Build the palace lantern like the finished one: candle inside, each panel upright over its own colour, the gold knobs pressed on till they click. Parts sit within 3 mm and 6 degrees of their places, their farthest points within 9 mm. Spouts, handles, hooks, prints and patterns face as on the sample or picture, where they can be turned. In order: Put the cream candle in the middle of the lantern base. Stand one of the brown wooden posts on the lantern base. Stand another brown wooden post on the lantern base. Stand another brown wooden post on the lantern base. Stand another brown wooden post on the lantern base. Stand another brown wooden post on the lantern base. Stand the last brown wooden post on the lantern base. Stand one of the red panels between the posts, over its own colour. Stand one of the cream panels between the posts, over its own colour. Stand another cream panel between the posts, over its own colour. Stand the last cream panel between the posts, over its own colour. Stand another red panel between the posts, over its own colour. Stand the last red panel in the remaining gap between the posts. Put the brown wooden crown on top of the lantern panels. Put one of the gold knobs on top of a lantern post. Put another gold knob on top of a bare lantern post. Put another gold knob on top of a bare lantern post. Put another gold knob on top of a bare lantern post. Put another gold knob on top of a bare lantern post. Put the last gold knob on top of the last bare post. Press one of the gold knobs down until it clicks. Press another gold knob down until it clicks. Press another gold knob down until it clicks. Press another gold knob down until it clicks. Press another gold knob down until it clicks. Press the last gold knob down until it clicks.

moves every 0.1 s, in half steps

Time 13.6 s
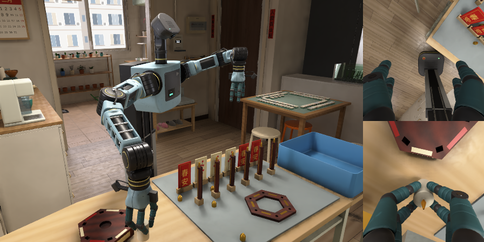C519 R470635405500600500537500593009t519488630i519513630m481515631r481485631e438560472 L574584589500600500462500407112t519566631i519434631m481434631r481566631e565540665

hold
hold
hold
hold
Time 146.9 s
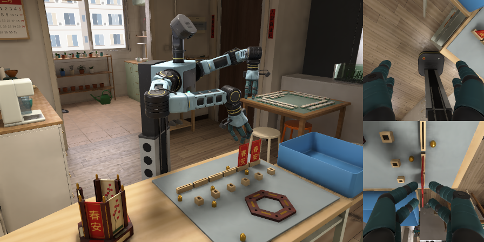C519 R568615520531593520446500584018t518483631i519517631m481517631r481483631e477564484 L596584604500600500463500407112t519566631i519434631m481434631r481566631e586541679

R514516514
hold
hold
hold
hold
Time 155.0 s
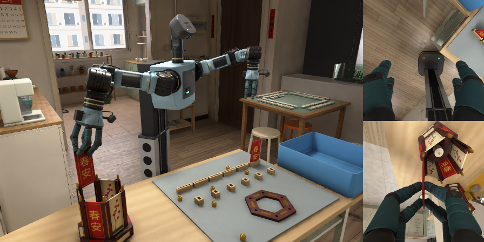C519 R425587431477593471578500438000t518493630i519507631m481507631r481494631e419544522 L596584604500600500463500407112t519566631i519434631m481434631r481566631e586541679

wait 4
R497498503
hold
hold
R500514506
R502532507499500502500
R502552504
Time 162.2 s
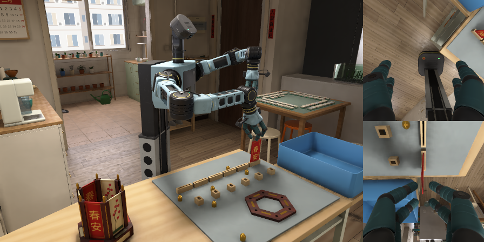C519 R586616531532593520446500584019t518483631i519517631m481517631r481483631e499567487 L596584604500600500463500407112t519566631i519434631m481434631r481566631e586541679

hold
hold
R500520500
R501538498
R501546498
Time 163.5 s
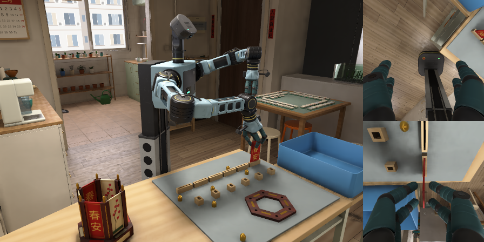C519 R586625531531593520446500584019t518483631i519517631m481517631r481483631e500570488 L596584604500600500463500407112t519566631i519434631m481434631r481566631e586541679

hold
Rt500504500i500495500m500494500
R499500502t500504500i500495500m500494500r500506500
Rt500504500i500495500m500494500r500506500
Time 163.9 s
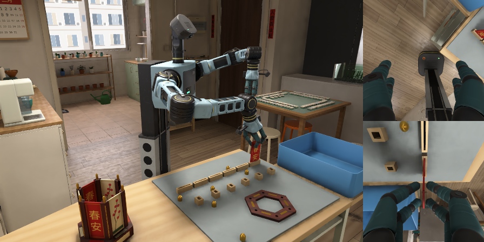C519 R586625531531593520446500584009t518487631i519512631m481511631r481489631e500570488 L596584604500600500463500407112t519566631i519434631m481434631r481566631e586541679

Rt500504500i500495500m500494500
Rt500504500i500495500m500495500r500505500
Rt500504500i500495499m500499499r500501499
Rt500505500i500499499r500501499
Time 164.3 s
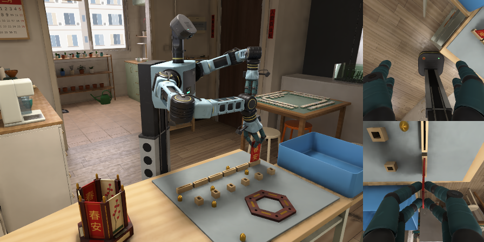C519 R586625531531593520446500584000t518492631i519508632m481508632r481491632e500570488 L596584604500600500463500407112t519566631i519434631m481434631r481566631e586541679

Rt500502499i500494498m500492497r500508497
Rt500506496i500487493m500484493r500515493
R497494500t500510494i500479489m500478489r500521489
R496468502t500511494r500521489
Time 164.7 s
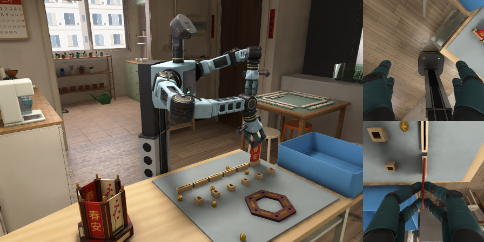C519 R586625531531593520446500584000t518493630i519507631m481506631r481493631e500570488 L596584604500600500463500407112t519566631i519434631m481434631r481566631e586541679

R491440498500502500500
R464420477500510500500
R429416451500518500500
R397430429500526500500
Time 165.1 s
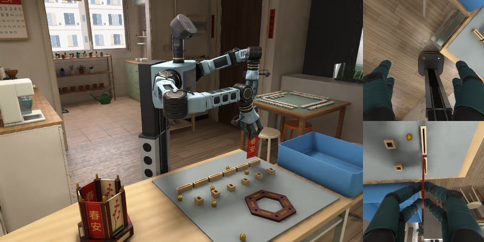C519 R579612526533593518453500588000t518493630i519506631m481506631r481493631e493566485 L596584604500600500463500407112t519566631i519434631m481434631r481566631e586541679

R379446417500532500500
R372458410500538500500
R370462409502542501500
R370462409500544503500
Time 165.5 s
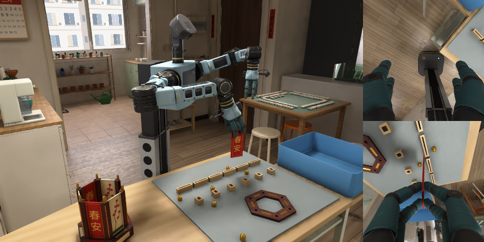C519 R557604509537592510474500597000t518493630i519506631m481506631r481493631e466560485 L596584604500600500463500407112t519566631i519434631m481434631r481566631e586541679

R370462409500546503500
R370462412500548503500e358478563
R369464410500550503500
R370464412500552500500
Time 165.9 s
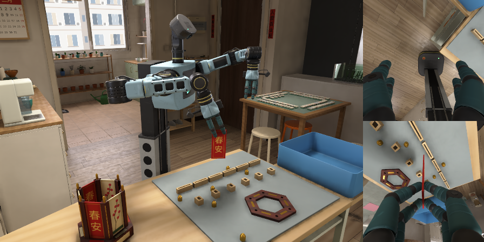C519 R534597493538593499503500600000t518493630i519506631m481506631r481493631e440555495 L596584604500600500463500407112t519566631i519434631m481434631r481566631e586541679

R370464409499552502500
R370462409499552502500e419498583
R370462409500552503500e436500576
R370462409500554503500e446504570
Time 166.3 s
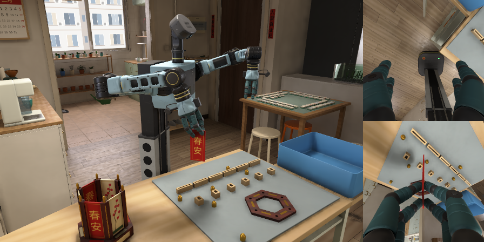C519 R512591476535593487534500594000t518493630i519506631m481506631r481493631e424554511 L596584604500600500463500407112t519566631i519434631m481434631r481566631e586541679

R370462409500554500500
R370462409499552502500
R370462409499552502500
R370462409499550502500e485488530
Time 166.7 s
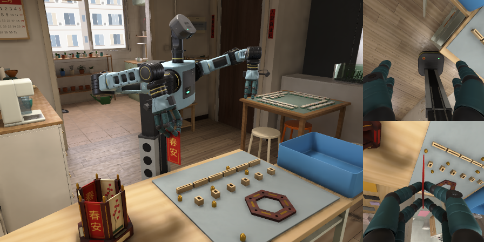C519 R489584460530593477562500579000t518493630i519506631m481506631r481493631e418553521 L596584604500600500463500407112t519566631i519434631m481434631r481566631e586541679

R370462409499548502500e493488518
R370462409499546502500e499490504
R370462409499544502500e504486495
R370466409499542502500e509482486
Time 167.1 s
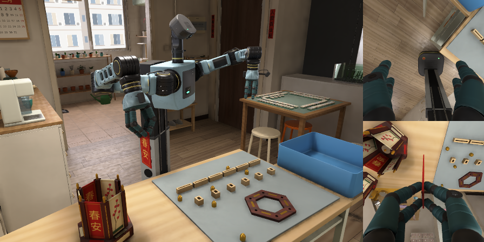C519 R467578443523593471580499559000t518493630i519506631m481506631r481493631e417551522 L596584604500600500463500407112t519566631i519434631m481434631r481566631e586541679

R375474413499538502500e514482478
R393496428497532503500e511490481
R420516446497522503500
R452520470497514503500
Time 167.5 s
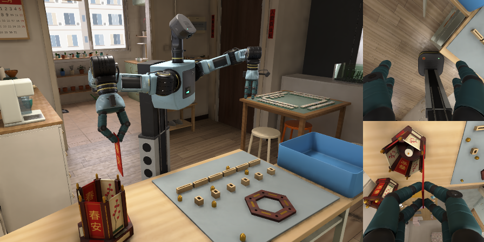C519 R450578431517593467589500545000t518493630i519506631m481506631r481493631e419550519 L596584604500600500463500407112t519566631i519434631m481434631r481566631e586541679

R476510488
hold
hold
hold
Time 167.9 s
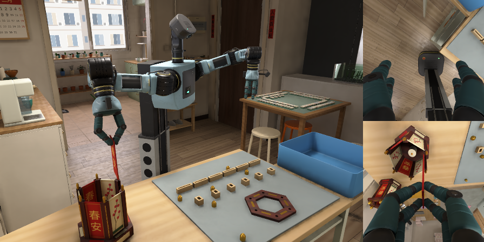C519 R448578430516593466590500543000t518493630i519506631m481506631r481493631e419550519 L596584604500600500463500407112t519566631i519434631m481434631r481566631e586541679

R508504499500502500500
R517508496500504500500
R517514496500504500500
R510516498500504500500
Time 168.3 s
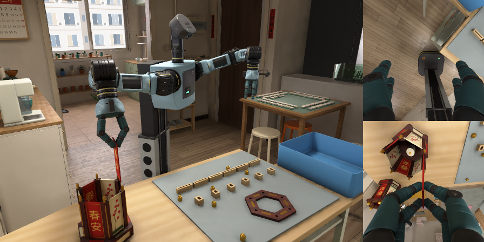C519 R450580428515593466591501541000t518493630i519506631m481506631r481493631e420550518 L596584604500600500463500407112t519566631i519434631m481434631r481566631e586541679

R504522501
R500524503
R497524503498500499500
R497520503
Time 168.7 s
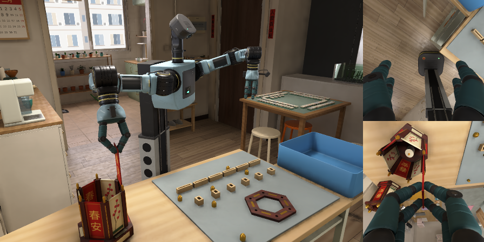C519 R451585428515593466591500541000t518493630i519506631m481506631r481493631e419550518 L596584604500600500463500407112t519566631i519434631m481434631r481566631e586541679

R500516503
R500514503
hold
hold
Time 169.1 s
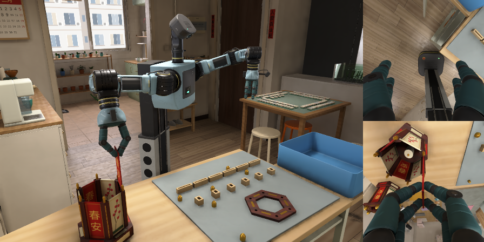C519 R451587428515593466591500541000t518493630i519506631m481506631r481493631e419551519 L596584604500600500463500407112t519566631i519434631m481434631r481566631e586541679

R497500503
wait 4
R499498504
hold
R499498504
hold
hold
R500514506497500500500
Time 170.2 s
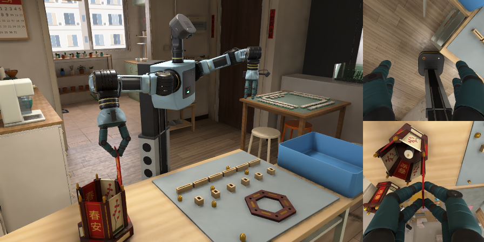C519 R451588428515593466591500541000t518493630i519506631m481506631r481493631e419551519 L596584604500600500463500407112t519566631i519434631m481434631r481566631e586541679

R501532508496500502500
R501552508496500502500e491520514
R499566507i500482491m500479489e494526508
R499580504
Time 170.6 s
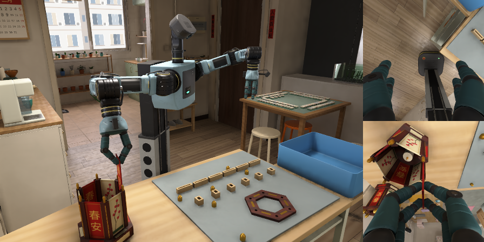C519 R451596429514592464591502541000t518493630i519506631m481506631r481493631e418554521 L596584604500600500463500407112t519566631i519434631m481434631r481566631e586541679

R499586502
R499586502
R500578503
R499562504
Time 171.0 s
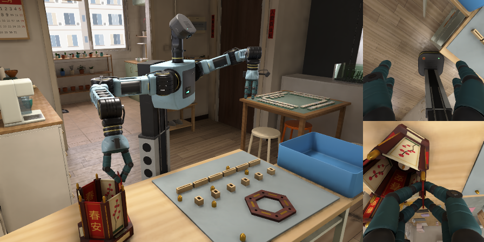C519 R451611429514592464591502541000t518493630i519506631m481506631r481493631e417558521 L596584604500600500463500407112t519566631i519434631m481434631r481566631e586541679

R497546503
R497530503e501516498
R499518502
R500510503
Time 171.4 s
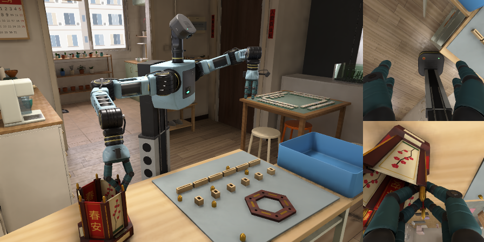C519 R451618429514592464591502541000t518493630i519506631m481506631r481493631e418560521 L596584604500600500463500407112t519566631i519434631m481434631r481566631e586541679

hold
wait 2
R499498502t500508496i500487493m500484491r500516492
R499496502t500503499i500495498m500494498r500506498
Rt500499500i500501500m500501500r500499500
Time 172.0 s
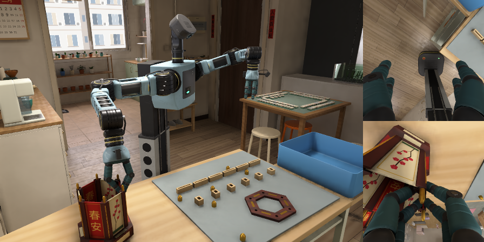C519 R451619429514592464591502541000t518492630i519507631m481507632r481492632e418560521 L596584604500600500463500407112t519566631i519434631m481434631r481566631e586541679

Rt500497500i500503500m500503500r500497500
Rt500495500i500505500m500505500r500495500
Rt500493500i500508500m500509499r500493499
Rt500495500i500506500m500507499
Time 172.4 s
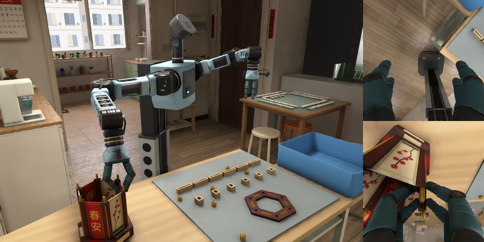C519 R451618429514592464591502541010t518486630i519513631m481513632r481487631e418560521 L596584604500600500463500407112t519566631i519434631m481434631r481566631e586541679

R497498503t500498500m500504499r500497499
R497494503t500495501i500506500m500506500r500494500
R499468504t500483501i500517500m500517500r500483500
R506438505499498502500t500482500i500519500m500518500r500482500
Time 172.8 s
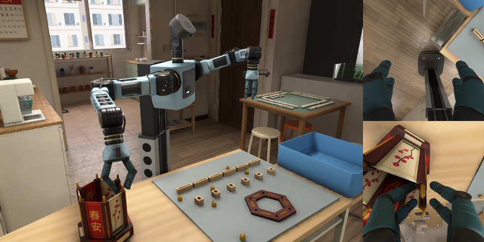C519 R451616429514592464591502541031t518476631i519523631m481523631r481477631e417559521 L596584604500600500463500407112t519566631i519434631m481434631r481566631e586541679

R537420515502490501500t500486500
R573424525503478503500
R611458536507462504500e516488472
R635498541509452505500e525498458
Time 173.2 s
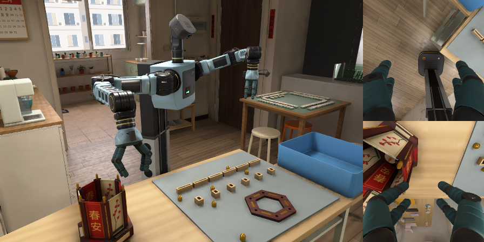C519 R465605433517593469584503554052t518466631i519534631m481533631r481467631e419555519 L596584604500600500463500407112t519566631i519434631m481434631r481566631e586541679

R644526543512444508500r500499500e536508442
R647538546511440509500
R647540546511434509500
R647544549511432512500
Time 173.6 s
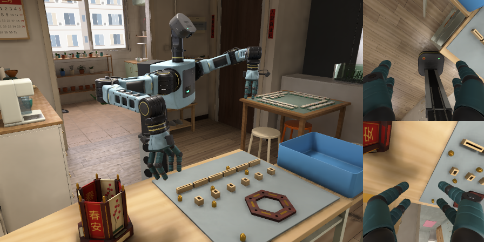C519 R492612441521596482558502582052t518466631i519534631m481534631r481466631e426556508 L596584604500600500463500407112t519566631i519434631m481434631r481566631e586540679

R647542549510430513500e583508421
R649542547507430514500e596512421
R649542547506430515500e607516426
R649542547503430515500
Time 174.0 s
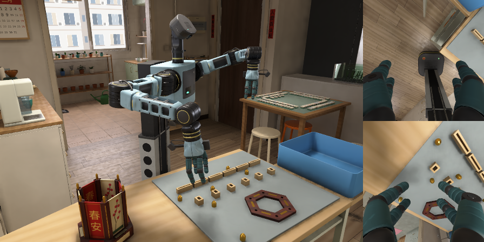C519 R518620449516599496518501598052t518466631i519534631m481534631r481466631e442557494 L596584604500600500463500407112t519566631i519434631m481434631r481566631e586541679

R649542547501430514500
R647542549501432514500
R649542550498436514500
R649542550497440513500
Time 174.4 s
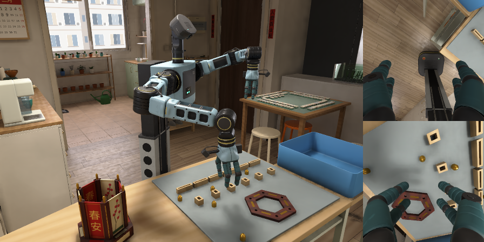C519 R545628457506600502476500597052t518466631i519534631m481534631r481466631e467561485 L596584604500600500463500407112t519566631i519434631m481434631r481566631e586541679

R646544547495444512500e660522496
R640548545495450509500
R611552536495462506500
R575556526495476503500
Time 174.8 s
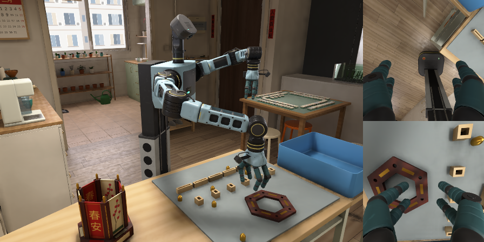C519 R568638464500600501450499586052t518466631i519534631m481534631r481466631e494565485 L596584604500600500463500407112t519566631i519434631m481434631r481566631e586541679

R538540514
hold
R500504500
R497500500498500499500
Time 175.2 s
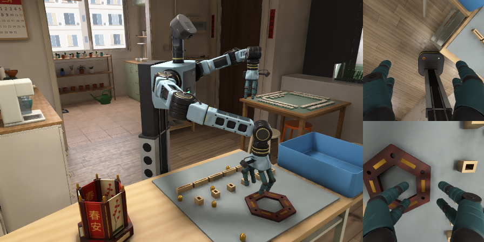C519 R571642465500600500447500585052t518466631i519534631m481534631r481466631e500568487 L596584604500600500463500407112t519566631i519434631m481434631r481566631e586541680

hold
R499502502
R499522502
R499544502
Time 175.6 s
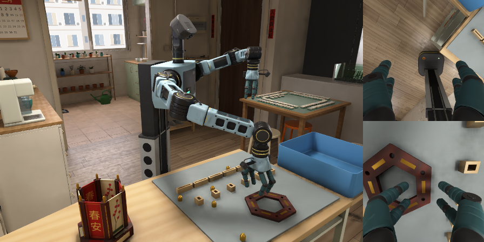C519 R571644465500600499447500585052t518466631i519534631m481534631r481466631e500568487 L596584604500600500463500407112t519566631i519434631m481434631r481566631e586541679

R499552502
R499546502
R499528502
hold
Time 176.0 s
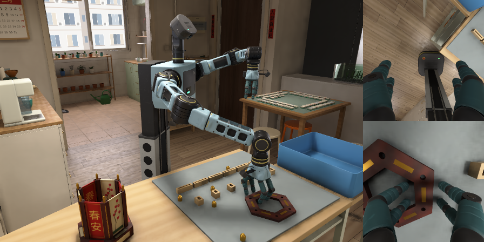C519 R571651465500600500447500585052t518466631i519534631m481534631r481466631e502572489 L596584604500600500463500407112t519566631i519434631m481434631r481566631e586541679

R497502503
hold
Rm500501500
Rt500506500i500494500m500494500r500506500
Rt500512500i500488500m500488500r500512500
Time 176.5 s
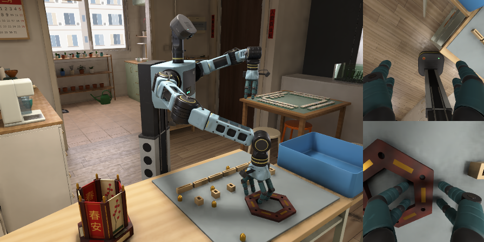C519 R571651465500600500447500585051t518467631i519534631m481533631r481467631e502572489 L596584604500600500463500407112t519566631i519434631m481434631r481566631e586541679

Rt500512500r500512500
Rt500511500i500488500m500488500r500512500
Rt500505498i500492498m500492498r500508498
Rt500514495i500478492m500478492r500521492
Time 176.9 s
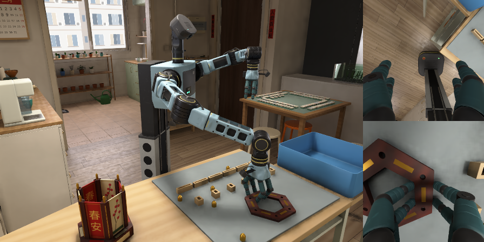C519 R571651466500600500447500585031t518477631i519524631m481524631r481477631e502572489 L596584604500600500463500407112t519566631i519434631m481434631r481566631e586541679

Rt500523490i500465483m500465483r500534483
Rt500524489i500463481m500463481r500536481
Ri500464481
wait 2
R486476498
R467450493500502500500
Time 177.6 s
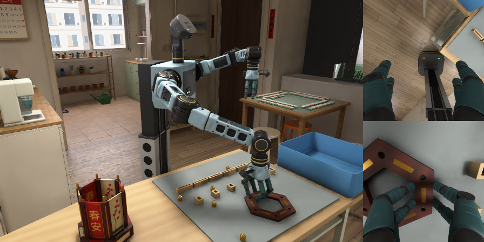C519 R571651465500600500447500585028t518479630i519523630m481523630r481479630e502571489 L596584604500600500463500407112t519566631i519434631m481434631r481566631e586541679

R431428486498506499500
R395420479500512500500
R369422476500516500500
R357428474501518498500
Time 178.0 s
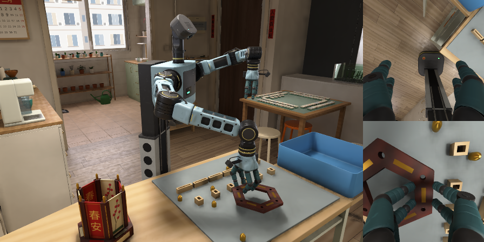C519 R555638462500600499452501588028t518479630i519523630m481523630r481479630e483565484 L596584604500600500463500407112t519566631i519434631m481434631r481566631e586541680

R354432471501518498500
R353434473502520501500
R354432471502522501500
R353432473502522501500
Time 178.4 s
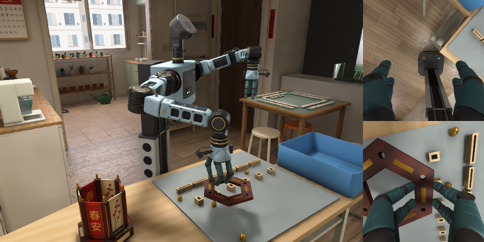C519 R530627456501600500463501593028t518479630i519523630m481523630r481479630e459560486 L596584604500600500463500407112t519566631i519434631m481434631r481566631e586541679

R353432473502522501500
R353434473500524503500e403490547
R354434471499524502500
R354434471500524500500
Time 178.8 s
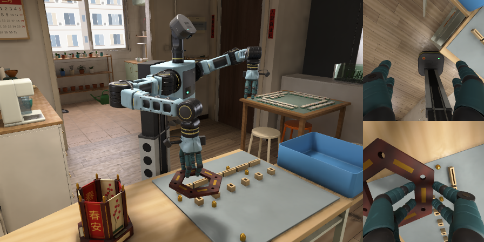C519 R504615451501600500476501597028t518479630i519523630m481523630r481479630e441557495 L596584604500600500463500407112t519566631i519434631m481434631r481566631e586541679

R351434471500524500500
R351432471502524501500e442498550
R351432471500522503500
R351434471499522502500
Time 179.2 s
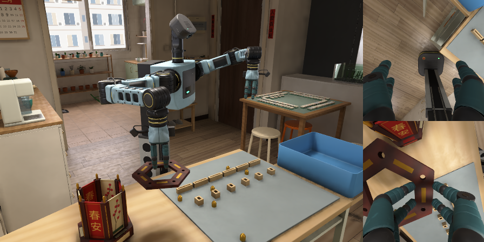C519 R478604445501600500490500600028t518479630i519523630m481523630r481479630e429556504 L596584604500600500463500407112t519566631i519434631m481434631r481566631e586541679

R351438471499520502500
R350448473499520502500
R353474473499518502500e482476524
R360506474499516502500
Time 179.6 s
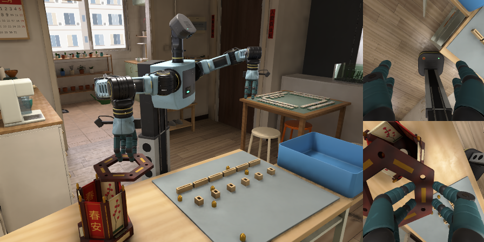C519 R453596440501600500502500600028t518479630i519523630m481523630r481479630e424554510 L596584604500600500463500407112t519566631i519434631m481434631r481566631e586541679

R396540480499512502500
R437560488
R471550497
R489526501
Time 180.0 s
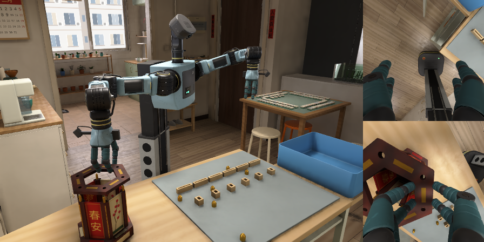C519 R439604437500600500507500600028t518479630i519523630m481523630r481479630e423554512 L596584604500600500463500407112t519566631i519434631m481434631r481566631e586541679

hold
hold
Rt500522491m500464481r500535481
hold
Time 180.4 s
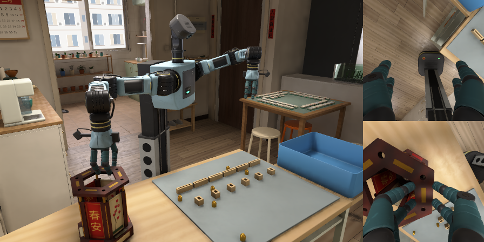C519 R438605437500600500507500600028t518479630i519523630m481523630r481479630e423554512 L596584604500600500463500407112t519566631i519434631m481434631r481566631e586541679

R499502504500502500500
R498506506
R499508507497504500500
R498508506497502500500
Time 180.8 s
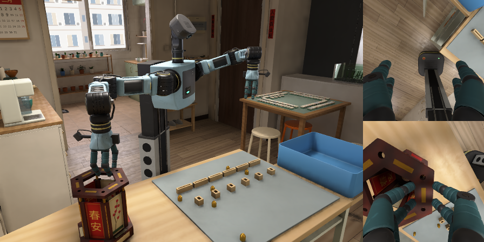C519 R438607437500600499509501600028t518479630i519523630m481523630r481479630e423554513 L596584604500600500463500407112t519566631i519434631m481434631r481566631e586541679

R499508504
R499510504
R500512503
R500512503
